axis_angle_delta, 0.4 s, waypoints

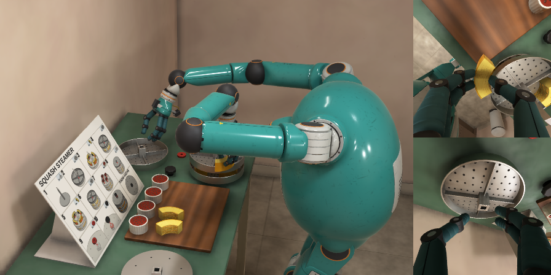R 679 -60 91, 32 47 -82, -83 56 0, 45, tips 0 -32 146, 12 31 147, -12 31 147. L 328 73 140, -1 -1 -100, 84 -54 0, 21, tips 0 19 145, 12 -19 146, -12 -19 146. Base. Camera -160 1551 1097, 31 -82 -49, -93 -36 2

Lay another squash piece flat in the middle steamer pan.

right position: 0.0 0.0 0.1; rotation: 0.09 -0.09 -0.99 0.9; gripper: 4.6; thumb: 0.0 0.0 0.0; index: 0.0 0.1 0.0; middle: 0.0 0.1 0.0
left position: 0.4 -7.1 0.2; rotation: -0.27 -0.14 -0.95 1.4; gripper: 0.7; thumb: 0.0 -1.0 -0.4; index: 0.0 0.8 -0.3; middle: 0.0 0.7 -0.2
base: 0.0 0.0 0.0
